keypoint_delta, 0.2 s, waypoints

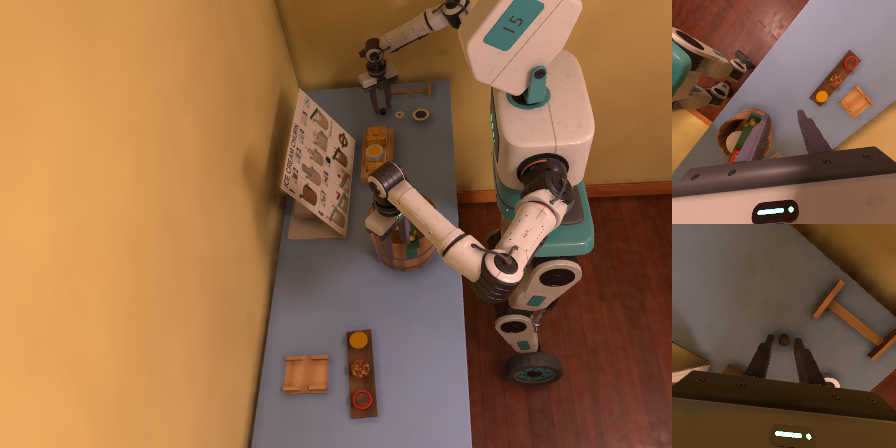R -86 1561 1668, 0 100 0, 93 0 38, 38. L -56 1255 847, 0 100 0, -68 1 -74, 50. Base. Camera 1590, -13 79 59, 99 16 0

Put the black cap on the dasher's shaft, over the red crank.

R501514500494500499502500501 L500500500499500500501500499 B500500500
